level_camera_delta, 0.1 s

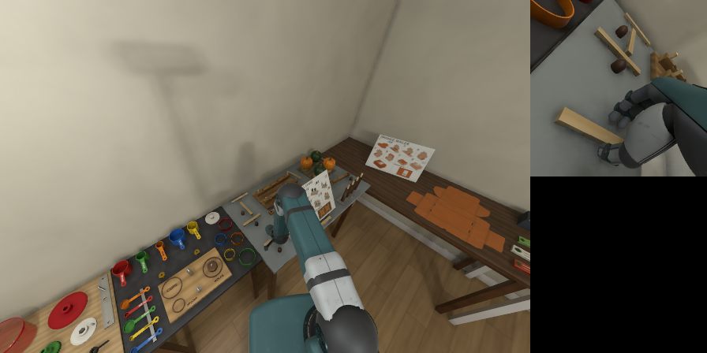R 43 1008 540, 15 99 6, -42 1 91, 33, tips 15 23 124, 24 71 126, 6 71 125. Base. Camera 1033, 0 68 73, 100 0 0

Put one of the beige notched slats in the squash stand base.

R500502500500500500501t500500500i499500499m500500500
